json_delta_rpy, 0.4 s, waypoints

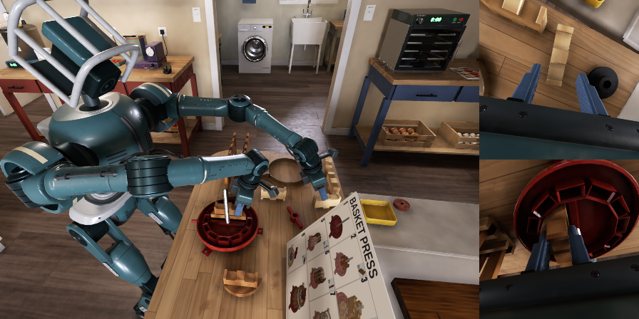R 440 65 874, -25 -7 -96, 26 -96 0, 26. L 689 246 878, 36 20 -91, 47 -88 0, 52. Base. Camera 665 -440 1504, -31 73 -61, 93 38 -2

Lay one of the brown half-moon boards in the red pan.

{"right": {"position": {"x": 0.0, "y": 0.0, "z": -8.9}, "grip": 0.11}, "left": {"position": {"x": -0.1, "y": 0.0, "z": 0.0}}, "base": {"forward": -0.2, "left": 0.0, "turn_left": 0.0}}
